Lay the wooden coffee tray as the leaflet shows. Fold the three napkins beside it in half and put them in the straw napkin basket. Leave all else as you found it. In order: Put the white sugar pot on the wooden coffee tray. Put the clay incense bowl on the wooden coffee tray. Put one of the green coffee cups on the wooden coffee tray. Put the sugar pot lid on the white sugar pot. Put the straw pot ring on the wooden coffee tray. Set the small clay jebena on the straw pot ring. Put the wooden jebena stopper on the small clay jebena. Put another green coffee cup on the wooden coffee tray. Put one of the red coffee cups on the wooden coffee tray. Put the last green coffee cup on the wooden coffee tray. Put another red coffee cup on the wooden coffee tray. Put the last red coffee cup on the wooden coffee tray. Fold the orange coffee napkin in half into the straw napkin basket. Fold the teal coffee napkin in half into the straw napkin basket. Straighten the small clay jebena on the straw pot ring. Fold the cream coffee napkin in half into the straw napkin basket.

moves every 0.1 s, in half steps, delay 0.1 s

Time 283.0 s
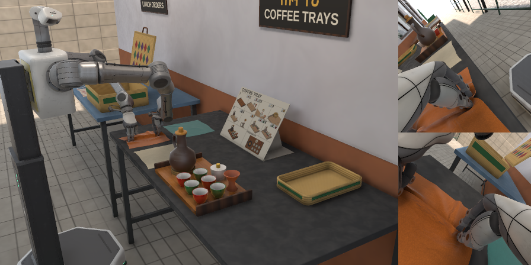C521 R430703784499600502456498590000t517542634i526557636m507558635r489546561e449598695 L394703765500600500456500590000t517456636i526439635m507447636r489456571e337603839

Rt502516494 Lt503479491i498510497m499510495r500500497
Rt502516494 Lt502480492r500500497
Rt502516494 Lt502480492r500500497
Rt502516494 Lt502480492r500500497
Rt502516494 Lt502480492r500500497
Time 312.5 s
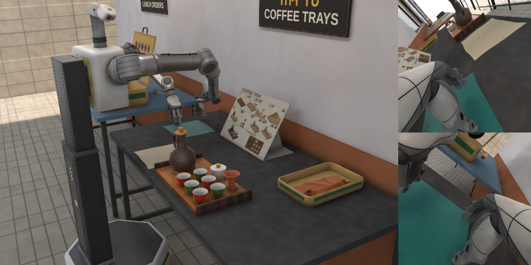C521 R492692817498600501455498589079t511504634i526598635m507598635r489543571e503589724 L454692800500600499456501590079t511497634i526401635m507402636r489457571e384597862

R499544496 L499546496
R499530496 L499532496
R497514497 L499514498
L499504498
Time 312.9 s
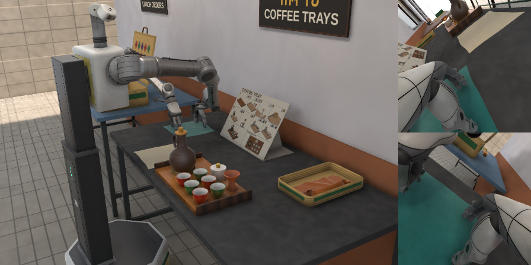C521 R492702817498600502455498589079t511504634i526598635m507598635r489543571e501599725 L454701800500600499456501590079t511497634i526401635m507402636r489457571e384605860

hold
hold
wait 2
R501498496 L501498496
R503498495
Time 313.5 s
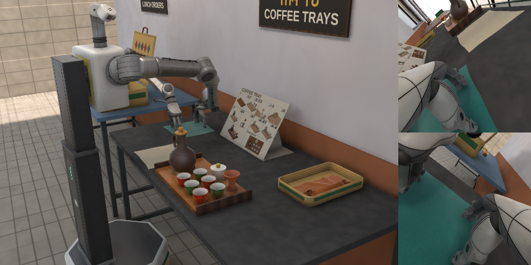C521 R492702817498600502455497590079t511504634i526598635m507598635r489543571e501600725 L454702800500600499455501590079t511497634i526401635m507402636r489457571e384605860

L501498496
hold
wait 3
R499500496 L499502496
R499502496
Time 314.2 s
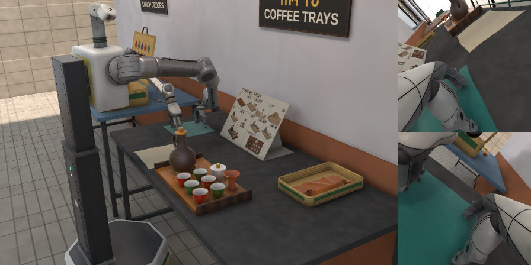C521 R493702816498600502456498590079t511504634i526598635m507598635r489543571e501600724 L454702800500600499456501590079t511497634i526401635m507402636r489457571e384605860

R499504498 L499504498
R499502498 L499504498
R499502496 L499504496
R499502496 L499502496
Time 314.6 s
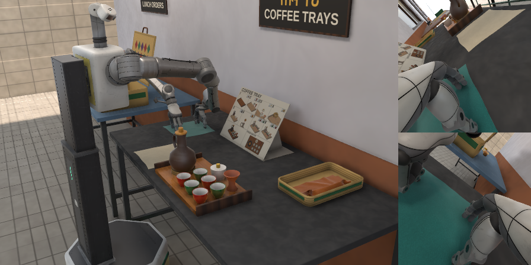C521 R493703817498600502455497590079t511504634i526598635m507598635r489543571e501601724 L454703800500600499455501590079t511497634i526401635m507402635r489457571e384606860

hold
L499502498
Lm500499500
R499500498
hold
Lm500498500
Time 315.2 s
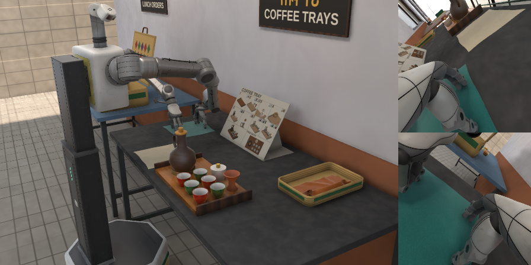C521 R492703817499600502456498590079t511503634i526598635m507598635r489543571e501601725 L454703799501600499455501590079t511497634i526401635m507402635r489457571e384607860

Rt500500499
hold
R499500496502500499500t500502500i500496500m500496500 Lt500498500i500504500m500504501
Rt501506500i500493500m500493500 Lt501494500i500508500m500507500
Rt501510501i500490500m500490500 Lt502491500i500511500m500511500
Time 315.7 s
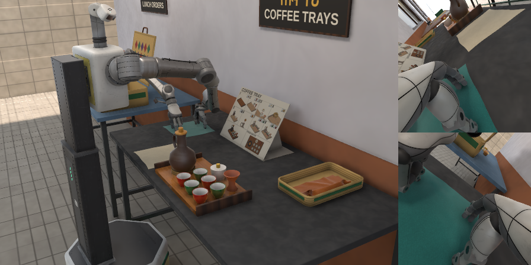C521 R492703816499600502456498590077t511503633i526596635m507596635r489543571e501601725 L455703799501600499455501590077t511496634i526403635m507402635r489457571e384607860

R499500498t502512500i500489500m500489500 Lt502489500i500511500m500512500
Rt502513501i500489500m500489500 L499504498t502489500i500511500m500512500
Rt502512500i500495500m500494500 Lt502489500i500510500m500511500
Rt502512500i500495500m500495500 L497502499t502489500i500505500m500505500
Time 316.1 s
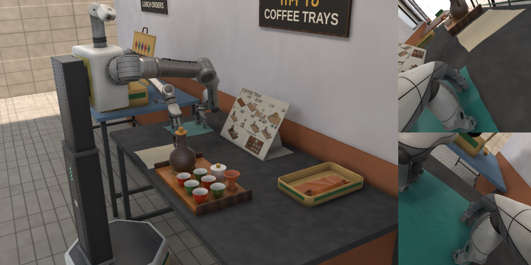C521 R493703816499600502456498590057t512510634i526583635m507583635r489543571e501601724 L455703799501600499456501590059t512489634i526414635m507413635r489457571e384607860

Rt500504500m500498500 Lt502490500i500505500m500505500
Rt501519498i499489498m500491498r500500498 Lt500494499i500504499m500504499
Rt503537492i498482496m499483495r500500497 Lt502476495i499514497m500513496r500500498
Rt505549484i497476493m499477492r500500497 Lt504459487i498524495m499521493r500500497
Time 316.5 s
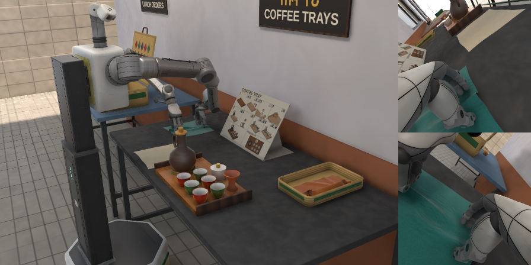C521 R493703816499600502456498590041t513518634i525575634m507576634r489543570e501601725 L455703799500600499455501590046t513481634i526418635m507421635r489457571e384606860

Rt503536486i498480494m499481493r500500497 Lt505456484i497524494m499521493r500500497
Rt496478506i502515504m501514505r500500503 Lt497514504i501492503m500491504r500500502
L499498496t494530509i502483504m501482506
Lt493535509i502482504m501481506
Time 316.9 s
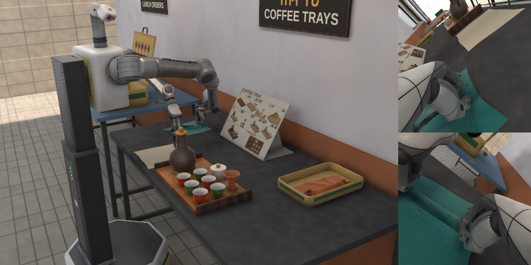C521 R492703817499600502456497590008t518542629i525567634m506567632r489543569e501601724 L454703800500600499455501590009t518458630i524434633m506432633r489457569e384607860

Rt497483503i501508501 L499500496t497514502i502483502m500493501
Rt498489502i500502500 Lt499508501i501489501m500499500
Rt498490501 Lt499505500m500502500
Rt498491501
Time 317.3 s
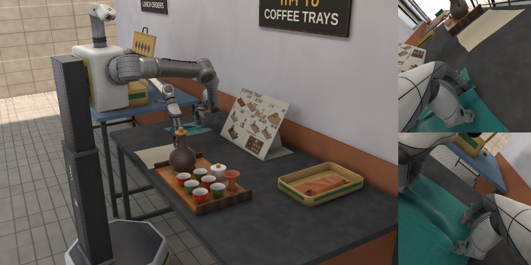C521 R492703817499600502456497590038t514525634i526579635m507578635r489543571e501601724 L454703799500600499455501590043t514478634i526418636m507420635r489456571e384606860

Rt499491501 Li500497500m500501500
hold
Lt499504500i500498500
Li500499500
Li500500501
Rm500501500 Lt499505500i500499500m500498500
R499502498497500499500t498489500i500504500m500504500 L498502501499500498500t499508500i500495500m500494500
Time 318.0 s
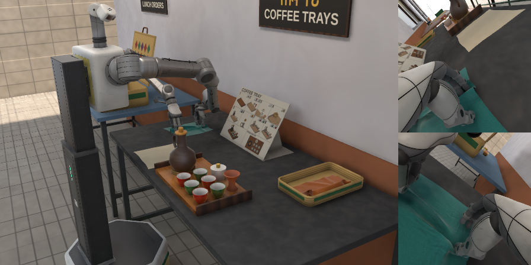C521 R492703817499600502456498590040t514522634i526579635m507578635r489543572e501601725 L454703799500600499455501590043t514479634i526417636m507421635r489456571e384606860

R498500501495500497500t498485499i500507500m500508500 L497502503497500497500t498511500i500491500m500491500
R497500503495500497500t497481499i500510500m500510500 L496500506495500497500t498516499i500487499m500489500
R496498506495500497500t497481498i500512500m500512500 L494500508493500498500t497520499i500490500m500489500
R494500506495500497500t497483498i500517500m500515500 L494500508495500497500t497520498m500491500
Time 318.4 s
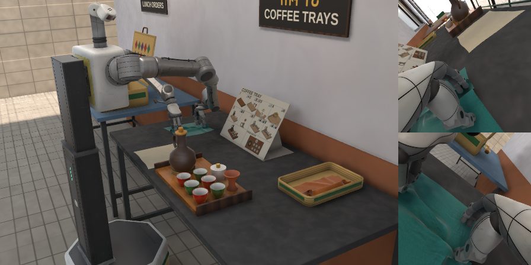C521 R492703817500600499456501590058t512510634i526583635m507585635r489543572e499600727 L454703800502600497456504590059t513486634i526409636m507412635r489456571e382608860

R496500506t498488498i500516500m500515500 L494502508t498516498i500498500
R494500506t500497499i500515499m500512500 L494502508
R494502506t500505502i500501500m500501500 L496502508t499500501i500501500m500503500
R494500506t501524503i499484500m500489500r500500498 L496500506t501479502i499507500m500509499r500500498
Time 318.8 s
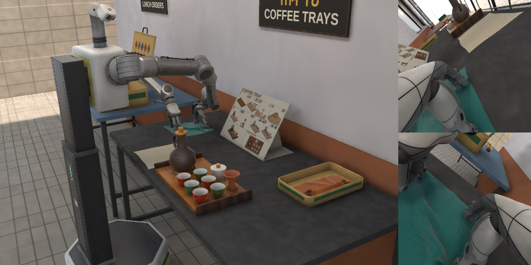C521 R492703818501600497456503590089t510494632i526601635m507598635r489543572e498599730 L453703802503600495456506590084t510503632i526403635m507404635r489456571e379610861

R496500506t502541499i499474499m500480498r500500497 L496500506t502462499i499515500m499517497r500500497
R497500505t504551492i498471497m500476495r500500497 L496502506t503454495i499519499m499518496r500500497
R497502503t498490499i501508500m500509501r500500502 L496502501t500503500i501493500m500490501r500500502
R496500501i501521501 L498500501t496523500i501486500
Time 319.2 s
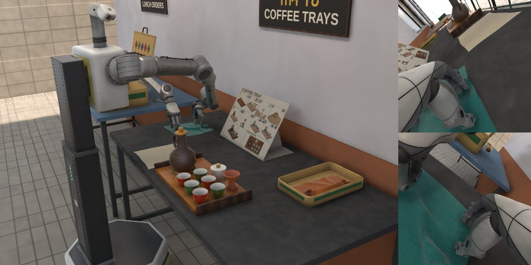C521 R491703821501600497456503590030t516533633i525578634m507579633r489543569e496599731 L452703804503600495456505589039t515474633i525417635m506420633r489456568e377609861

R494498502m500519503 L497498503
R494502506i501519499m500509500 L494502508t496522499
R492504509i501511498m500506500 L494504508t498515499
L494502506
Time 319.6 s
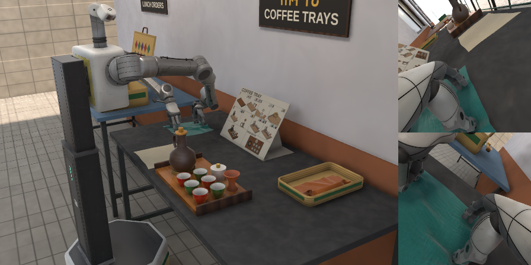C521 R490703821501600498456503590073t511506634i525596636m507594635r489543572e496599732 L452702804503600495456506589073t511493634i526404635m507403635r489456571e376609861

R496500501i500499500m500507501
R497500499i500494501 L498502501
Ri500493501m500508501 Lt500504499
Lt500502499
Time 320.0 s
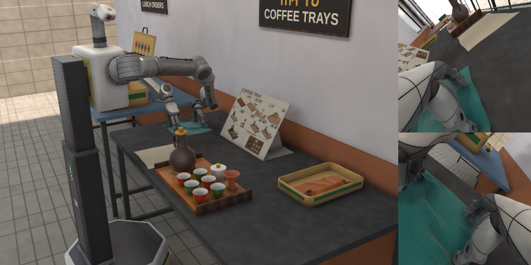C521 R490703822501600498456503590076t511505634i526601635m507595635r489543572e495600733 L452702805503600495456506589080t510500634i526403635m507403635r489456571e376609862

Rm500508501 Lt500501499
Lt500500499
R498500501 Lt500499500
R495500504m500508501 Lt500498501
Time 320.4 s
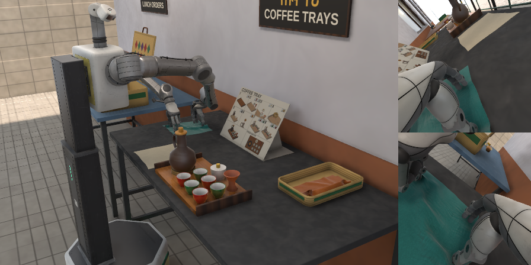C521 R490703822501600498456503590075t511505634i526597635m507596635r489543572e495600733 L452703805503600495456506589080t510500632i526403635m507403635r489456571e376609862

R494502506 Lt500497501
R492502509 Lt501496501
R491500511 Lt501496500
R490500514 Lt501495500
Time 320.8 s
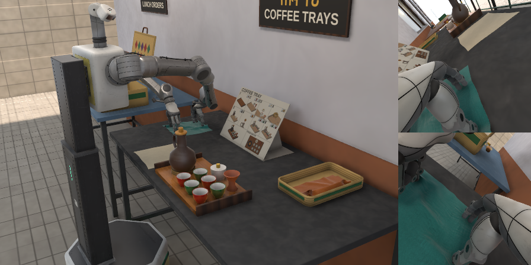C521 R489703824501600498456503590075t511505634i526597635m507597635r489543572e494600734 L452703805503600495456506589079t511499633i526403635m507403635r489456571e376609862

R490502514
R489500512 Lt501495501
R491500511 Lt501495501
R491500511m501506501 Lt501494501
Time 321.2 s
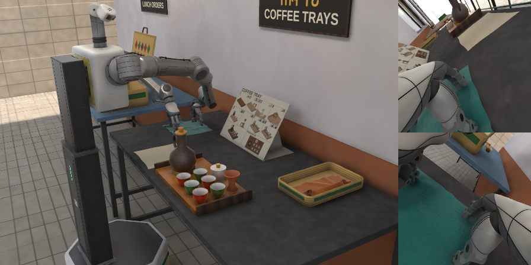C521 R487703827501600498456503590076t511505634i526597635m506598635r489543572e492601736 L452703806503600495456506589077t511497633i526403635m507403635r489456571e376609862

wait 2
R497502499m500505501 Lt501493500
Rm500504501
Lt501493500
hold
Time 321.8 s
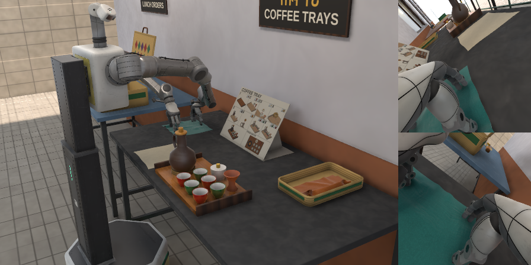C521 R487702829501600498456503590076t511505634i526597635m507597636r489543572e490602738 L452703806503600495456505589075t511495634i526403635m507403635r489456571e376609862

R497498497m500504500
R498492494 L499500496
R501492489500502500500 L499498496
R505492484503504501500m500498500 L499496496t501495501
R506494479503504503500m500496500 L500494494500502500500
